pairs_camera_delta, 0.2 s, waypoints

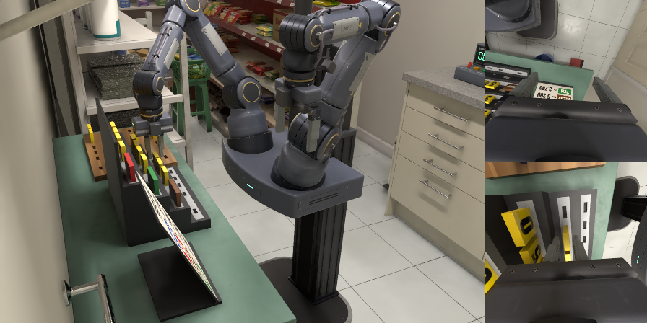R -269 -24 1376, 0 89 45, 92 -18 35, 26. L 116 -57 991, 0 89 45, 49 39 -78, 110. Base. Camera 724, 0 -89 -45

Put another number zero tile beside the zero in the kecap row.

R: position x=-1 y=-17 z=-5 rotation rx=+0.0 ry=-0.1 rz=+0.1 | L: position x=+0 y=+0 z=+0 rotation rx=-0.1 ry=+0.0 rz=+0.0 | base forward=+0 left=+0 turn_left=+0.0
